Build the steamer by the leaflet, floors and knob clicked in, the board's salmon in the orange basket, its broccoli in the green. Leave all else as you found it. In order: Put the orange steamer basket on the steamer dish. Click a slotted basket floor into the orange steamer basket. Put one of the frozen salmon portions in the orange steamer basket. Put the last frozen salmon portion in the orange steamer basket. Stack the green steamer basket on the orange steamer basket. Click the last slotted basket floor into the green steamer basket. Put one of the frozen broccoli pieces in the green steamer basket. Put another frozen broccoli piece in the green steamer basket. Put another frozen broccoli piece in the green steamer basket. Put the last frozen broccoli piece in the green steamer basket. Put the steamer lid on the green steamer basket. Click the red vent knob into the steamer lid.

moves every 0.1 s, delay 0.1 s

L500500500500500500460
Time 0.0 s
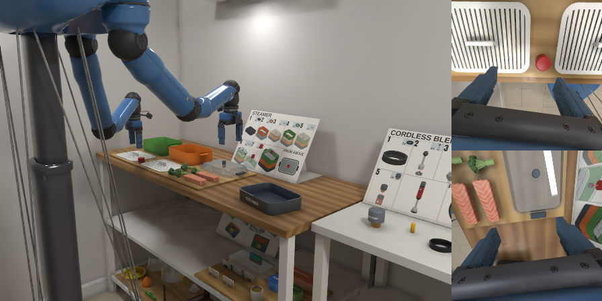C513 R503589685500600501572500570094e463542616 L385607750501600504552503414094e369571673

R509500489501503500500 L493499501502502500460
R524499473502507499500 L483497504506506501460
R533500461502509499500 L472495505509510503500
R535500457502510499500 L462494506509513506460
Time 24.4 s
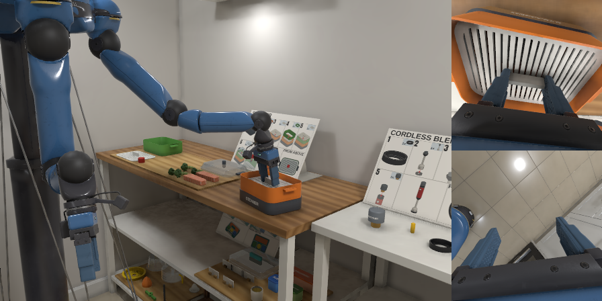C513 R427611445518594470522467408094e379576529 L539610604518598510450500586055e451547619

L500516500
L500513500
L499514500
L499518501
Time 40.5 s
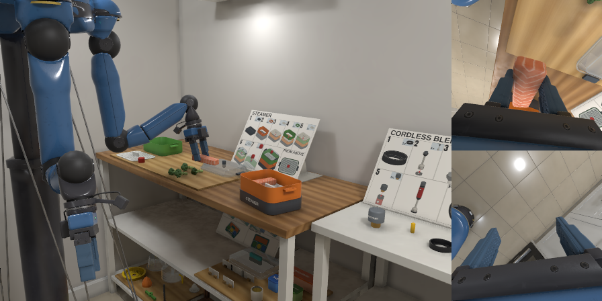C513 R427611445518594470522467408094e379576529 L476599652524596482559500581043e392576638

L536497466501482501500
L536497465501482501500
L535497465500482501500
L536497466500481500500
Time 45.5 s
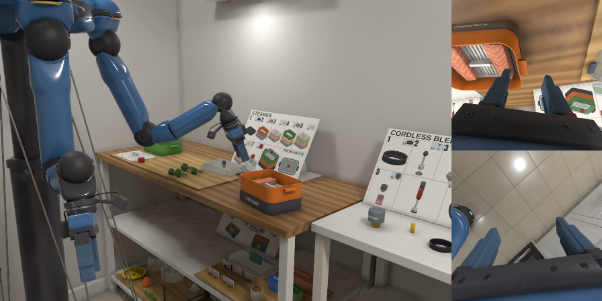C513 R427611445518594471522467408094e379576529 L514592629534593514475495597053e421569631

L468504546505508504500
L468504546505508505500
L468504546505507505500
L468504546505507505500
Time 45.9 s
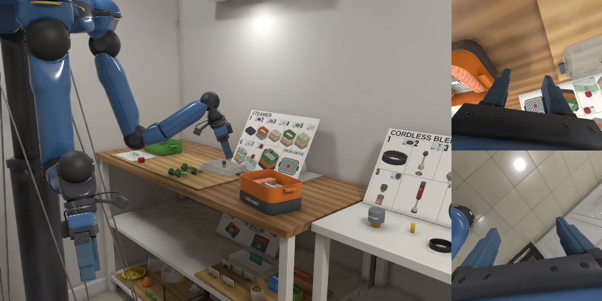C513 R427611445518594470522467408094e379576529 L499594649530594516488487598053e410573637

L468504546505508505500
L468504546505508505500
L468504546505508506500
L468504546505508506500
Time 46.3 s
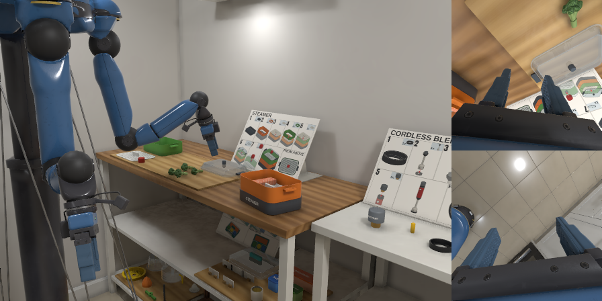C513 R427611445518594471522467408094e379576529 L485595669526595519501480598053e401575640

L468504546505508505500
L468503546505508505500
L468503547505508506500
L468504547505508507500
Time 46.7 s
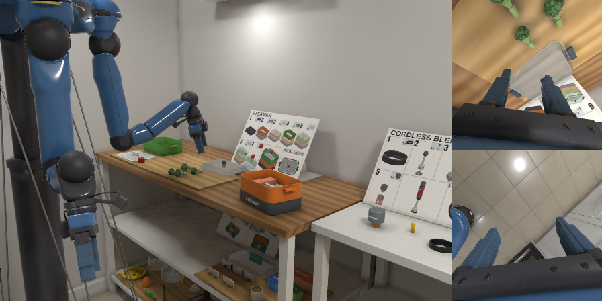C513 R427611445518594471522467408094e379576529 L471597689521595522515474595053e396576641

L468504546505507507500
L468503546505507506500
L468503547505508507500
L468504547505508507500
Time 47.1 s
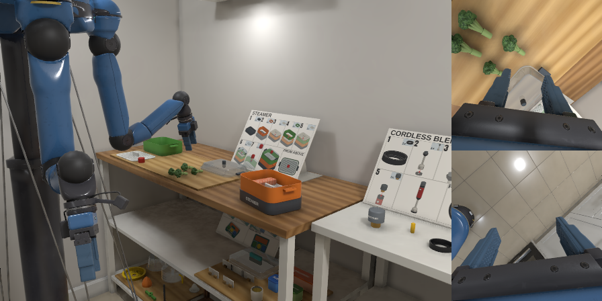C513 R427611445518594471522467408094e379576529 L457598709515595526529470591053e395576644

L468504546504508507500
L468503547504508507500
L468503547504508508500
L467503546503507508500
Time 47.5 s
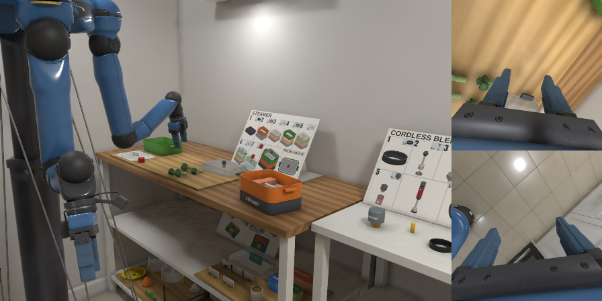C513 R427611445518594471522467408094e379576529 L443600729509595530544469585053e396575650

L467503546503507508500
L467503547502508508500
L468503547501508508500
L467503546500508508500
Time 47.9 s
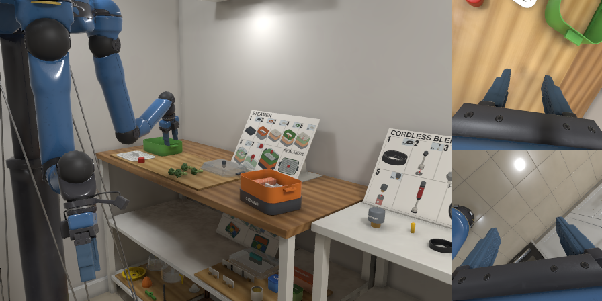C513 R427611445518594471522467408094e379576529 L428601749502595533557472578053e397572661

L467503545498508509500
L468503544495507509500
L468503544493507509500
L470503539491507508500
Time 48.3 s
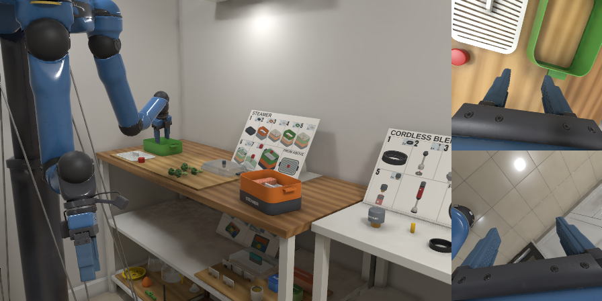C513 R427611445518594471522467408094e379576529 L414603769494596529568483571053e397566677

L477502530490505506500
L486500518492503504500
L494499507
hold
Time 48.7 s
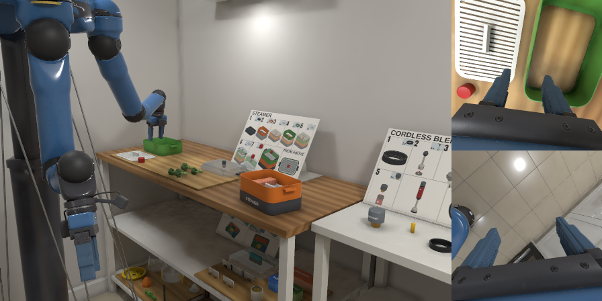C513 R427611445518594470522467408094e379576529 L404604782487598516575499566053e397555694

hold
L500499500
hold
hold
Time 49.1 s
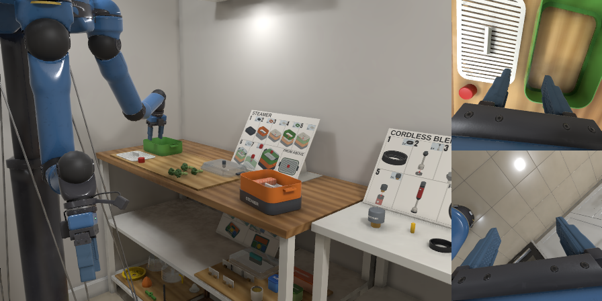C513 R427611444518594471522467408094e379576529 L403604782486598516575500566053e397554695

L500501502
hold
hold
hold
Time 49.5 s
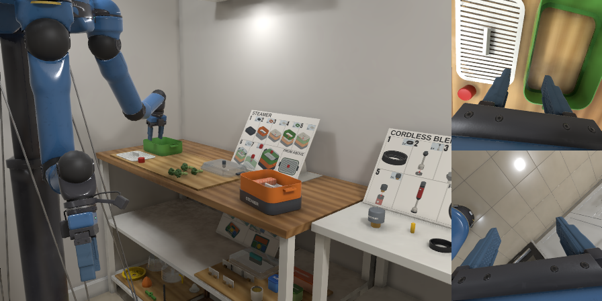C513 R427611445518594470522467408094e379576529 L403604783486598516575500566053e397554695

L501517499500500500475
L501534500
L501537500
L501531500
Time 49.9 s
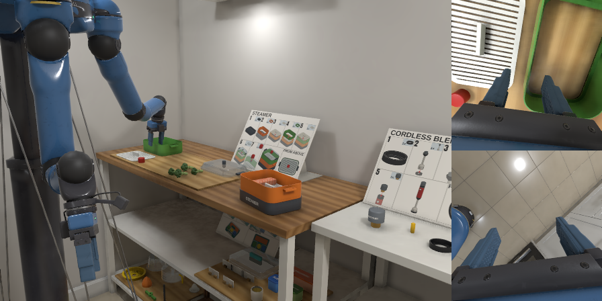C513 R427611445518594471522467408094e379577529 L403614783486598515575500566053e397554695

L501518500
L500505500500501500500
hold
L499499499500500500500
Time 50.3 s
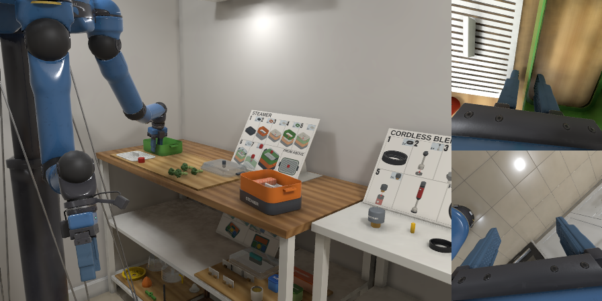C513 R427611445518594470522467408094e379576529 L404620783486598515575500566028e397553696

hold
L500500500
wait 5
L500499499
hold
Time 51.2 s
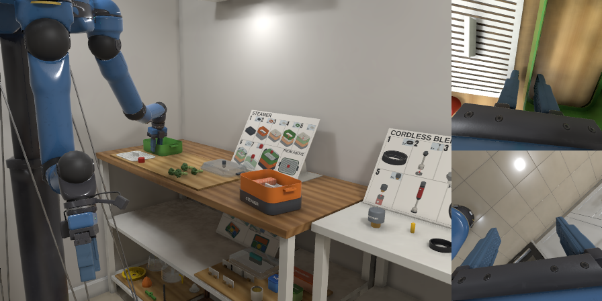C513 R427611445518594470522467408094e379576529 L404620783486598515575500566028e397553696

hold
hold
L500500500500500500472
hold
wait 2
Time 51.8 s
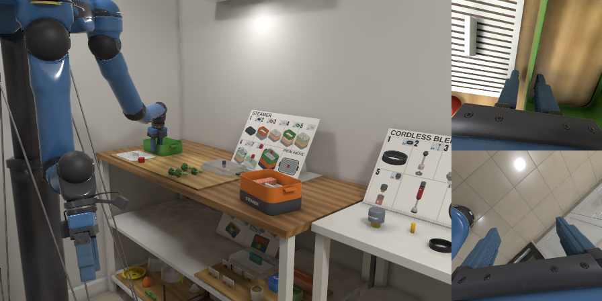C513 R427611445518594470522467408094e379576529 L404620782486598515575500566027e397554695

hold
hold
hold
hold
L501490499
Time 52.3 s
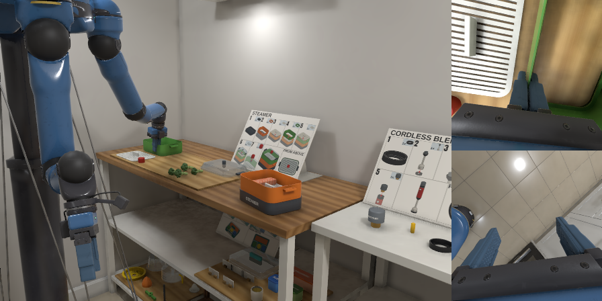C513 R427611445518594470522467408094e379576529 L404620782486598515575500566007e397554695

L502473498500499500500
L508462493500496499500
L518460484500490498500
L527467476500486497500
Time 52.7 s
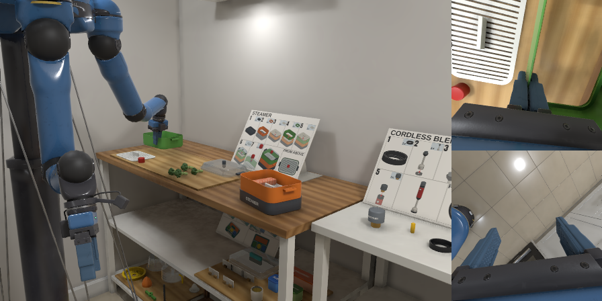C513 R427611445518594470522467408094e379576529 L406608780487598515572500569007e398555694

L533477471500484496500
L535487469500482496500
L535493469500481496500
L536495468500482496500
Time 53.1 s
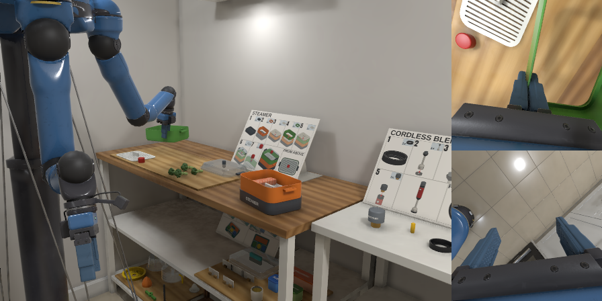C513 R427611445518594470522467408094e379576529 L421599768488599512552496585007e402559688

L536495468500482496500
L535496468500482496500
L535496469500482496500
L536496469500482496500
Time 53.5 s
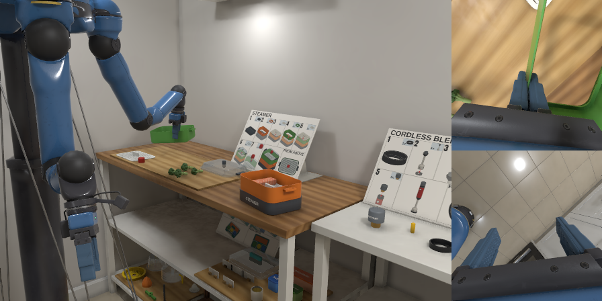C513 R427611445518594470522467408094e379576529 L436598754491599510526493596007e407562680

L536495470501482495500
L535496471502483494500
L533496471503483494500
L533495470502483493500
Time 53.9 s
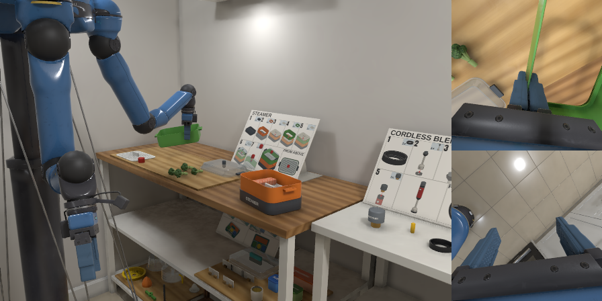C513 R427611445518594470522467408094e379576529 L452596741496599510498490599007e411564674

L533496469501483493500
L533495469500483493500
L533495469499483494500
L532496469498483494500
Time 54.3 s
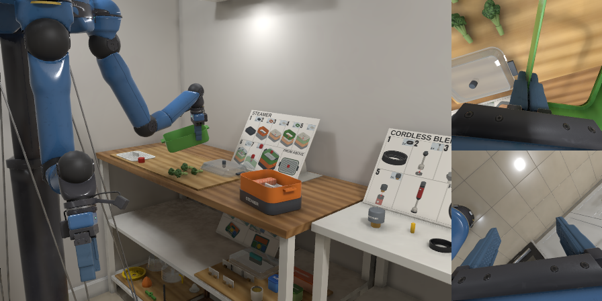C513 R427611445518594470522467408094e379576529 L467594727504599511470490595007e414566667

L532496468498483494500
L531495467497483494500
L531495467496483495500
L530495467495483496500
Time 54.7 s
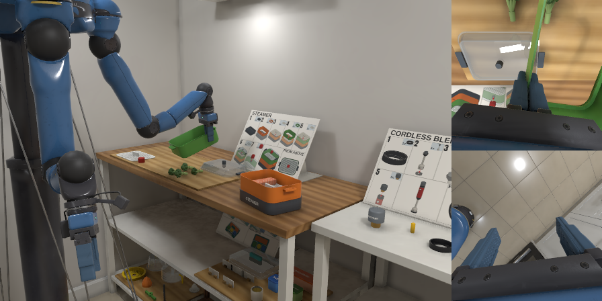C513 R427611445518594470522467408094e379576529 L481592713510599509446498584007e418567662

L530495466495483496500
L530495466494483497500
L529496465494483498500
L528495465494483499500
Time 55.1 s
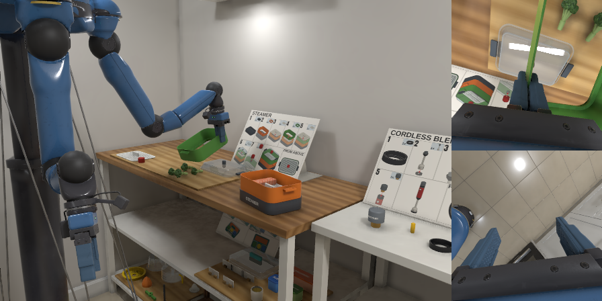C513 R427611445518594470522467408094e379576529 L495591698513599504425508566007e423565659

L527495465494483499500
L527495464493483500500
L527495464493483501500
L526495464493483502500
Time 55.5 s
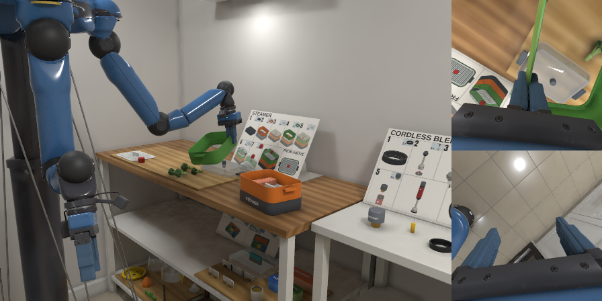C513 R427611445518594470522467408094e379576529 L507589682514599498411513543007e430563655

L525495464494483503500
L525495463494483504500
L524495463494484505500
L524495463495484505500
